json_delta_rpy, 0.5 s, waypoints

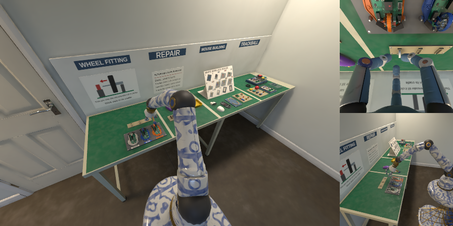R 699 -57 924, 50 0 -87, 45 86 25, 25, tips 0 -20 146, 18 10 146, -18 10 146. Base. Camera 15 112 1563, 67 -35 -66, -46 -89 0

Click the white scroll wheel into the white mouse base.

{"arm": {"position": {"x": 52.5, "y": 9.8, "z": -11.5}, "rotation": {"roll": -0.1, "pitch": -0.3, "yaw": -0.1}, "grip": 0.09, "thumb": {"thumb_x": 0.0, "thumb_y": 5.6, "thumb_z": -1.4}, "index": {"index_x": -6.4, "index_y": -3.2, "index_z": -1.9}, "middle": {"middle_x": 6.7, "middle_y": -3.7, "middle_z": -1.9}}, "base": {"forward": 0.0, "left": 0.1, "turn_left": 0.0}}
